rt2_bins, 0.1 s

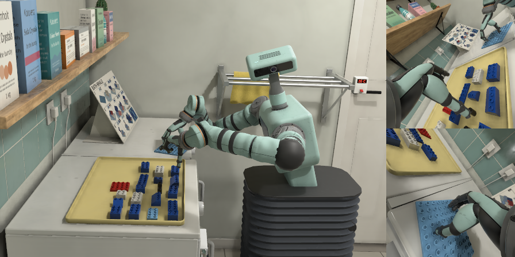R 522 -133 883, 0 1 -100, 95 30 1, 55, tips 14 6 105, 18 74 106, 3 74 105. L 532 253 972, 27 -28 -92, -65 65 -39, 61, tips 13 11 103, 13 -89 104, 5 -37 63. Base. Camera 497 1695 1527, -3 -95 -30, -100 2 4

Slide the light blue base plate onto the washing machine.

0 128 123 125 129 129 125 78 128 128 128 128 128 128 128 128 128 128 128 128 128 128 128 63 128 128 128 128 128 128 128 128 128 128 128 128
